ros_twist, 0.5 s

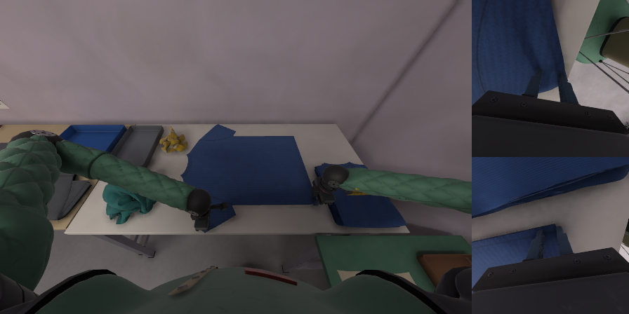R 478 -382 14, 1 0 -100, -100 0 -1, 25. L 371 127 14, 0 0 -100, -100 0 0, 33. Base. Head 0 49. Camera 137 -2 723, 66 0 -75, 0 -100 0

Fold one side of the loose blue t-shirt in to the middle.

right_twist: {linear: {x: 0.009, y: -0.001, z: 0.000}, angular: {x: 0.00, y: 0.00, z: 0.01}}
right_gripper: {position: 0.015}
left_twist: {linear: {x: 0.011, y: 0.001, z: 0.000}, angular: {x: -0.01, y: -0.01, z: 0.00}}
left_gripper: {position: 0.017}
cmd_vel: {linear: {x: 0.000, y: 0.000}, angular: {z: 0.000}}
head: {pan: 0.00, tilt: 0.00}
